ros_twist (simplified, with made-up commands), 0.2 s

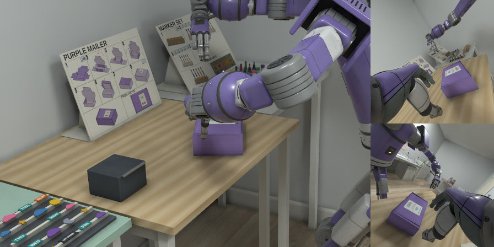R 536 -209 1010, -11 28 -96, -26 92 29, 60, tips 15 9 125, 24 84 126, 6 84 125, -10 41 66. L 409 204 932, 19 -40 -90, -48 76 -44, 60, tips 14 -9 125, 24 -84 126, 7 -84 126, -10 -40 66. Base. Camera -145 1705 1548, 35 -87 -36, -93 -35 -5

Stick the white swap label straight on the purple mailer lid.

right_twist: {linear: {x: -0.019, y: 0.082, z: 0.069}, angular: {x: 0.56, y: 0.16, z: -0.03}}
right_gripper: {position: 0.060}
right_thumb: {thumb_x: 0.000, thumb_y: 0.000, thumb_z: 0.000}
right_index: {index_x: 0.000, index_y: 0.000, index_z: 0.000}
right_middle: {middle_x: 0.000, middle_y: 0.000, middle_z: 0.000}
right_ring: {ring_x: 0.000, ring_y: 0.000, ring_z: 0.000}
left_twist: {linear: {x: 0.000, y: 0.000, z: 0.000}, angular: {x: 0.00, y: 0.00, z: 0.00}}
left_gripper: {position: 0.060}
left_thumb: {thumb_x: 0.000, thumb_y: 0.000, thumb_z: 0.000}
left_index: {index_x: 0.000, index_y: 0.000, index_z: 0.000}
left_middle: {middle_x: 0.000, middle_y: 0.000, middle_z: 0.000}
left_ring: {ring_x: 0.000, ring_y: 0.000, ring_z: 0.000}
cmd_vel: {linear: {x: 0.000, y: 0.000}, angular: {z: 0.00}}
